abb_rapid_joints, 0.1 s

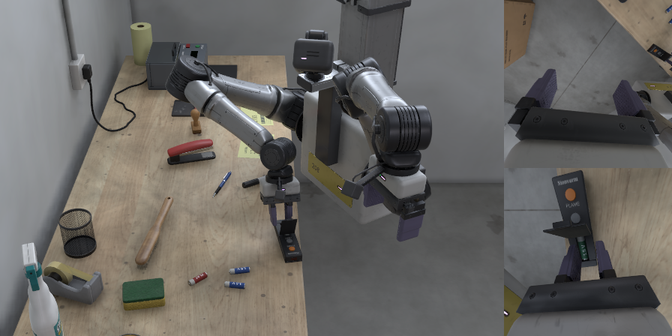R joints 118 11 -101 132 -88 57 53, 288 64 54, 12 29 -95, 94 -35 1, 27. L joints 153 -3 108 72 27 101 -71, 363 525 405, 0 0 -100, -11 -99 0, 94. Torso joints 201. Camera 1022 1184 1106, -42 -72 -56, -86 50 0
T_ROB_R: MoveAbsJ [118.0,11.0,-100.7,132.3,-87.8,56.8,53.2], vmax, fine, tool0;
T_ROB_R: g_MoveTo 27.2;
T_ROB_L: MoveAbsJ [153.4,-2.7,107.8,71.9,26.7,100.6,-71.1], vmax, fine, tool0;
T_ROB_L: g_MoveTo 94.0;
Set_torso [201.0];

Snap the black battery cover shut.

T_ROB_R: MoveAbsJ [119.7,4.2,-98.3,122.7,-72.2,65.5,44.7], vmax, fine, tool0;
T_ROB_R: g_MoveTo 56.0;
